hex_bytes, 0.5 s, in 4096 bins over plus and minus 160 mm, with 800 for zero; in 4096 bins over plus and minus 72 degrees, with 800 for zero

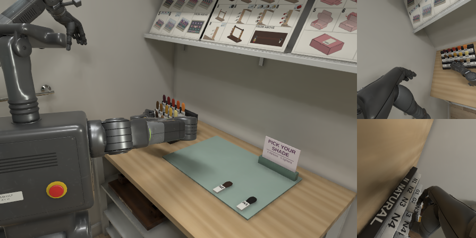R -97 570 1305, 77 28 57, -59 0 81, 10, tips 18 29 107, 18 63 108, 7 45 63, -10 42 56, -22 41 51. L -422 142 1094, 1 100 8, -20 8 -98, 96, tips 15 12 123, 21 -106 124, 4 -106 125, -13 -107 122, -28 -104 102. Base. Camera 650, 1 39 92, 100 -3 0

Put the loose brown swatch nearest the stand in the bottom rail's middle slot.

8867FD83F838850809FFF7FC7F48087FD80E8068008008007FD80E7FD800800800800800800800800800000800800800800800800800800800800800800800800800800800800
